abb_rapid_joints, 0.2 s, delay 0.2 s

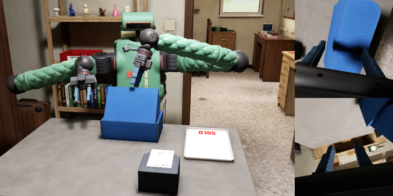R joints 79 57 -64 124 48 -80 66, 787 -246 149, 79 5 -61, 1 100 10, 42. L joints 100 33 -77 105 -92 82 -29, 778 -14 219, 34 -32 -88, -90 16 -40, 78. Torso joints 449. Base. Camera 2054 10 550, -95 2 -30, 3 100 -1
T_ROB_R: MoveAbsJ [78.5,56.9,-63.7,124.3,48.0,-80.2,66.5], vmax, fine, tool0;
T_ROB_R: g_MoveTo 42.2;
T_ROB_L: MoveAbsJ [99.6,32.9,-76.5,104.9,-91.8,81.6,-29.3], vmax, fine, tool0;
T_ROB_L: g_MoveTo 78.4;
Set_torso [449.2];
Set_base [0.0,0.0,0.0];

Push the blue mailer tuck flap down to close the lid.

T_ROB_R: MoveAbsJ [79.9,50.1,-62.0,106.8,74.3,-81.3,50.8], vmax, fine, tool0;
T_ROB_L: MoveAbsJ [99.5,33.0,-76.6,105.0,-92.0,81.5,-29.3], vmax, fine, tool0;
T_ROB_L: g_MoveTo 78.3;
Set_base [0.0,-0.2,0.0];
